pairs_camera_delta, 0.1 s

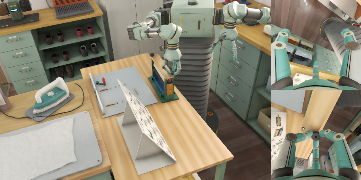R 209 -103 1426, 8 80 59, 98 -16 8, 22, tips 0 -19 145, 16 9 146, -16 10 146. L 513 -216 1435, 9 80 59, -97 -7 23, 142, tips 0 82 147, 71 -41 147, -71 -41 147. Base. Camera 1875, -9 -80 -59

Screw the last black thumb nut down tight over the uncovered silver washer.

R: position x=-1 y=+1 z=+1 rotation rx=+3.1 ry=+27.2 rz=+20.2 grip=-15 thumb thumb_x=+0 thumb_y=+8 thumb_z=-3 index index_x=-9 index_y=-6 index_z=-4 middle middle_x=+9 middle_y=-6 middle_z=-5 | L: position x=+0 y=+0 z=+0 rotation rx=-0.1 ry=+0.0 rz=+0.0 | base forward=+0 left=+0 turn_left=+0.0
